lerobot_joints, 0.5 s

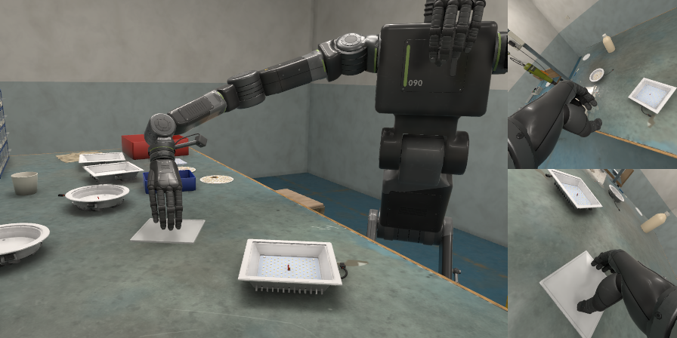R joints 49 62 -60 40 123 -58 -80, 473 -575 34, 1 1 -100, 81 59 1, 82, tips 15 -2 124, 21 95 125, 4 95 125, -12 96 122, -28 97 106. L joints 95 16 -68 100 57 -95 68, 489 -31 403, 11 -7 -99, -98 16 -12, 27, tips 15 -26 124, 21 -68 125, 4 -67 125, -12 -68 122, -28 -70 109. Torso joints 353. Camera 1283 -105 363, -93 -31 -22, -32 95 1
{"right_j1.pos": 49.1, "right_j2.pos": 61.9, "right_j3.pos": -60.1, "right_j4.pos": 39.9, "right_j5.pos": 123.4, "right_j6.pos": -58.0, "right_j7.pos": -79.7, "right_grip.pos": 85, "right_thumb_x.pos": 15.1, "right_thumb_y.pos": -1.7, "right_thumb_z.pos": 124.4, "right_index_x.pos": 21.0, "right_index_y.pos": 94.9, "right_index_z.pos": 125.3, "right_middle_x.pos": 4.0, "right_middle_y.pos": 94.9, "right_middle_z.pos": 125.3, "right_ring_x.pos": -12.4, "right_ring_y.pos": 95.6, "right_ring_z.pos": 121.6, "right_little_x.pos": -28.1, "right_little_y.pos": 96.7, "right_little_z.pos": 106.3, "left_j1.pos": 95.5, "left_j2.pos": 16.1, "left_j3.pos": -68.4, "left_j4.pos": 100.3, "left_j5.pos": 57.1, "left_j6.pos": -94.8, "left_j7.pos": 68.4, "left_grip.pos": 28, "left_thumb_x.pos": 15.0, "left_thumb_y.pos": -25.9, "left_thumb_z.pos": 124.3, "left_index_x.pos": 20.9, "left_index_y.pos": -67.7, "left_index_z.pos": 125.4, "left_middle_x.pos": 4.1, "left_middle_y.pos": -67.4, "left_middle_z.pos": 125.4, "left_ring_x.pos": -12.4, "left_ring_y.pos": -68.2, "left_ring_z.pos": 121.6, "left_little_x.pos": -27.6, "left_little_y.pos": -70.1, "left_little_z.pos": 109.3, "t1.pos": 353.1}

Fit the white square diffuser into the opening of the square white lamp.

{"right_j1.pos": 48.4, "right_j2.pos": 59.6, "right_j3.pos": -59.3, "right_j4.pos": 36.2, "right_j5.pos": 123.8, "right_j6.pos": -58.1, "right_j7.pos": -82.2, "right_grip.pos": 85, "right_thumb_x.pos": 15.2, "right_thumb_y.pos": -2.3, "right_thumb_z.pos": 124.7, "right_index_x.pos": 21.0, "right_index_y.pos": 95.0, "right_index_z.pos": 125.3, "right_middle_x.pos": 4.0, "right_middle_y.pos": 94.5, "right_middle_z.pos": 125.3, "right_ring_x.pos": -12.5, "right_ring_y.pos": 95.4, "right_ring_z.pos": 121.6, "right_little_x.pos": -28.1, "right_little_y.pos": 96.8, "right_little_z.pos": 106.3, "left_j1.pos": 95.5, "left_j2.pos": 16.2, "left_j3.pos": -68.4, "left_j4.pos": 100.3, "left_j5.pos": 57.2, "left_j6.pos": -94.8, "left_j7.pos": 68.4, "left_grip.pos": 28, "left_thumb_x.pos": 15.2, "left_thumb_y.pos": -26.1, "left_thumb_z.pos": 124.4, "left_index_x.pos": 20.9, "left_index_y.pos": -67.6, "left_index_z.pos": 125.5, "left_middle_x.pos": 4.1, "left_middle_y.pos": -67.5, "left_middle_z.pos": 125.4, "left_ring_x.pos": -12.4, "left_ring_y.pos": -68.1, "left_ring_z.pos": 121.7, "left_little_x.pos": -27.6, "left_little_y.pos": -69.9, "left_little_z.pos": 109.3, "t1.pos": 353.1}
